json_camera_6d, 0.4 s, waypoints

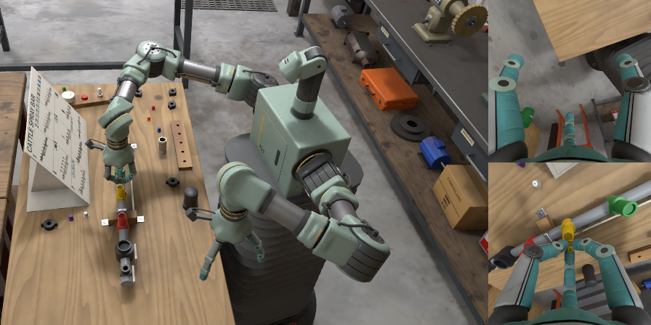R -384 50 1497, -12 70 71, 69 -45 57, 7, tips 0 -11 146, 11 6 146, -10 6 146. L -41 209 1124, -13 70 70, -39 -69 61, 142, tips 0 82 147, 71 -41 147, -71 -41 147. Base. Camera 2154, 13 -70 -70
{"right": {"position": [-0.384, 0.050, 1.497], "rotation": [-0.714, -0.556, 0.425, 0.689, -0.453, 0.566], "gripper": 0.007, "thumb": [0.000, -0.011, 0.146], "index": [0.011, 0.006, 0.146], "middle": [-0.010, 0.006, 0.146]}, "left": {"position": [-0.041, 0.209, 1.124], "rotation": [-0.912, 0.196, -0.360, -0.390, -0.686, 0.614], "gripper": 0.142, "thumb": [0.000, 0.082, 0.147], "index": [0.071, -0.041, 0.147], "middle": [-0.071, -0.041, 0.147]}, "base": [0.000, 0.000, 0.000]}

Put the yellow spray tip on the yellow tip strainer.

{"right": {"position": [-0.387, 0.059, 1.502], "rotation": [-0.715, -0.556, 0.425, 0.688, -0.448, 0.571], "gripper": 0.000, "thumb": [0.000, -0.004, 0.143], "index": [-0.001, 0.000, 0.140], "middle": [0.001, 0.000, 0.141]}, "left": {"position": [-0.040, 0.208, 1.125], "rotation": [-0.912, 0.197, -0.360, -0.390, -0.686, 0.614], "gripper": 0.142, "thumb": [0.000, 0.082, 0.147], "index": [0.071, -0.041, 0.147], "middle": [-0.071, -0.041, 0.147]}, "base": [0.000, 0.000, 0.000]}
